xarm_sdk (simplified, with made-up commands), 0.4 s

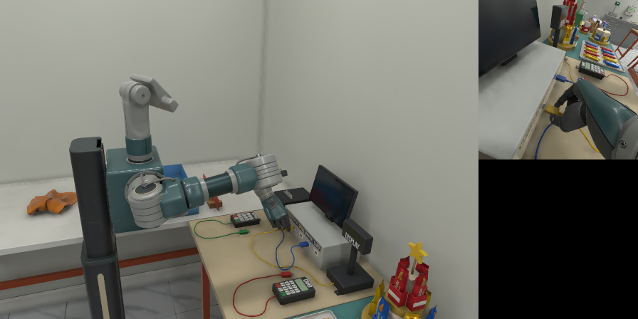R 576 22 59, 40 -1 -92, 0 -100 1, 6, tips 16 31 124, 15 61 126, 7 44 66, -10 42 59, -21 40 53. Base. Camera 14 -1052 825, 30 88 -38, 95 -31 2
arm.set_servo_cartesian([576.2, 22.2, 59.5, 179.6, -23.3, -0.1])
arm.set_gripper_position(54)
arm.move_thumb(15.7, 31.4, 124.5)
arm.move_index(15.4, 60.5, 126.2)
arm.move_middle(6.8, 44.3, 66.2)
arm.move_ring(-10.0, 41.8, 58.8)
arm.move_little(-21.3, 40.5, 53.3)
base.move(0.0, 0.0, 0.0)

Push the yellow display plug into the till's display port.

arm.set_servo_cartesian([579.2, 22.1, 59.1, 179.6, -23.4, 0.0])
arm.set_gripper_position(0)
arm.move_thumb(17.1, 40.3, 122.5)
arm.move_index(17.4, 50.3, 123.1)
arm.move_middle(6.8, 44.3, 64.2)
arm.move_ring(-10.0, 42.8, 57.8)
arm.move_little(-21.3, 41.5, 52.3)
base.move(0.0, 0.1, 0.0)
